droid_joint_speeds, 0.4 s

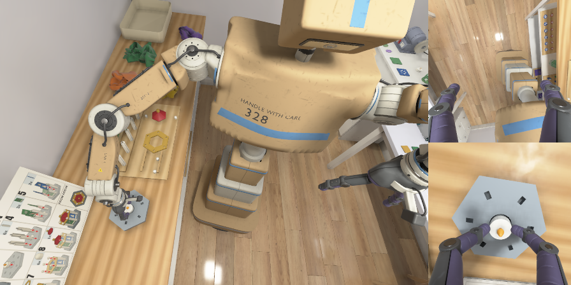R joints 67 45 -112 57 -48 6 90, 384 -472 42, 1 0 -100, 96 28 1, 32, tips 0 -23 146, 0 26 146. L joints 147 23 -102 110 -83 52 -96, 294 183 533, 0 0 -100, 0 -100 0, 126, tips 0 75 146, 0 -74 147. Torso joints 660. Base. Camera 506 -143 972, -50 -4 -86, -23 97 8

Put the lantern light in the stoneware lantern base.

[-0.05, -0.04, 0.00, -0.07, 0.03, 0.02, -0.01, 0.86, 0.000, 0.000, 0.000, 0.000, 0.000, 0.000, 0.00, 0.00, 0.00, 0.00, 0.00, 0.00, 0.00, 0.00, 0.000, 0.000, 0.000, 0.000, 0.000, 0.000, 0.000, 0.000, 0.000, 0.000]
